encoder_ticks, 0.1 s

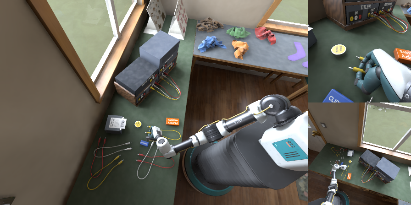R joints 33 5 43 -44 -77 143, 542 -424 4, 42 -28 -86, -55 -84 1, 0, tips 17 35 105, 19 57 107, 7 43 65, -9 41 58, -21 40 53. Torso joints 366. Base. Camera 662 -139 1054, -22 -43 -88, -92 40 3
2419,2104,2540,1544,1176,3670,0,17,35,105,19,57,107,7,43,65,-9,41,58,-21,40,53,366,0,0,2048

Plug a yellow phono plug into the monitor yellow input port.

2418,2108,2624,1520,1108,3644,0,18,39,104,20,52,105,7,44,63,-10,41,56,-21,41,52,366,0,0,2048
